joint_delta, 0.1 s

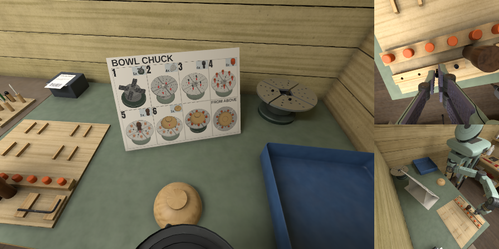R joints -107 102 84 74 80 99 53, 443 563 912, 1 0 -100, -37 -93 -1, 6. Torso joints 599. Base. Head -2 45. Camera 237 -3 1331, 71 -2 -71, -3 -100 0

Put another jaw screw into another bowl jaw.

R505520491493487519482494 E499500
